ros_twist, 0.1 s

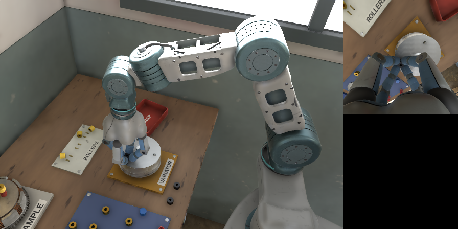R 486 26 87, 0 0 -100, -97 -25 0, 12, tips 0 -16 156, 16 0 156, 0 16 157, -16 0 156. Camera 130 449 764, 34 -64 -69, -86 -52 5

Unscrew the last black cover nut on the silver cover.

twist: {linear: {x: 0.000, y: 0.000, z: 0.000}, angular: {x: 0.00, y: 0.00, z: 0.00}}
gripper: {position: 0.000}
thumb: {thumb_x: 0.000, thumb_y: -0.042, thumb_z: 0.021}
index: {index_x: 0.071, index_y: 0.010, index_z: 0.040}
middle: {middle_x: 0.000, middle_y: 0.062, middle_z: 0.041}
ring: {ring_x: -0.062, ring_y: 0.010, ring_z: 0.031}
